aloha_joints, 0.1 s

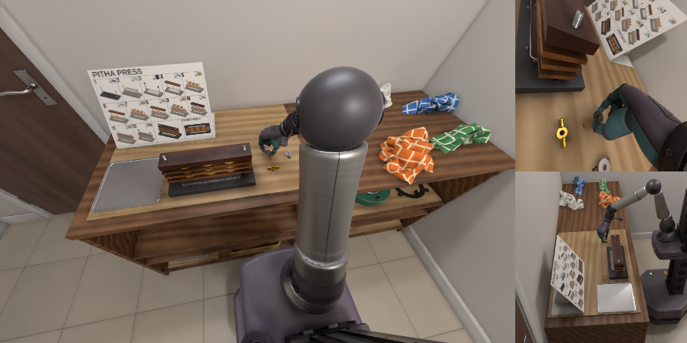R joints -4 23 -21 105 59 51 -102, 525 8 47, 2 2 -100, 65 76 3, 10, tips 15 29 125, 15 65 125, 6 44 69, -10 41 61, -21 40 55. Torso joints 542. Base. Camera 15 140 599, 60 -11 -80, -17 -98 0
[-0.067, 0.398, -0.359, 1.840, 1.031, 0.885, -1.778, 0.11, 0.015, 0.029, 0.125, 0.015, 0.065, 0.125, 0.006, 0.044, 0.069, -0.010, 0.041, 0.061, -0.021, 0.040, 0.055, 0.542, 0.000, 0.000, 0.000]

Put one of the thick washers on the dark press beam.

[-0.197, 0.345, -0.384, 1.783, 0.953, 0.855, -1.552, 0.00, 0.015, 0.036, 0.123, 0.016, 0.059, 0.124, 0.006, 0.044, 0.069, -0.010, 0.041, 0.061, -0.021, 0.040, 0.055, 0.542, 0.000, 0.000, 0.000]
